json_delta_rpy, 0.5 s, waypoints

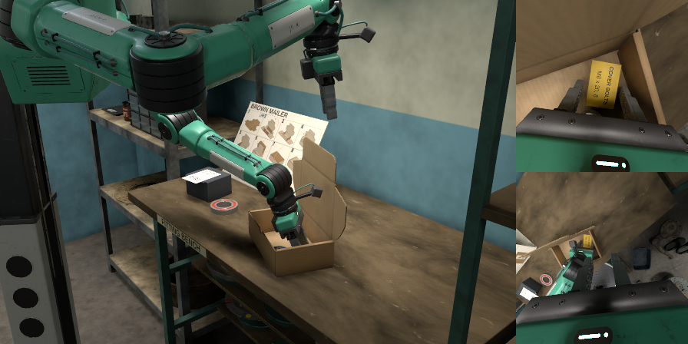R 646 -262 435, 17 8 -98, 0 -100 -8, 30. L 621 -127 28, 36 -11 -93, -28 -96 0, 60. Base. Camera 429 -1245 669, 6 94 -35, 100 -7 -1

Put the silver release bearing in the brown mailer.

{"right": {"position": {"x": 0.0, "y": 0.1, "z": 0.1}}, "left": {"position": {"x": -12.3, "y": 15.5, "z": 96.1}, "rotation": {"roll": 0.4, "pitch": 1.8, "yaw": 1.3}}}
